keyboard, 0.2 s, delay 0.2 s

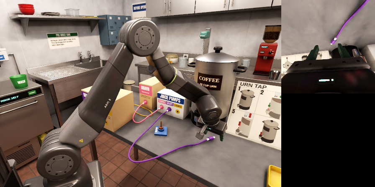R 332 482 622, 37 85 38, -72 0 70, 65. Camera 1396, -1 38 93, 100 4 0

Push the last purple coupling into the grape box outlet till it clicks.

> d7 f17 w10 i1 l1 z4
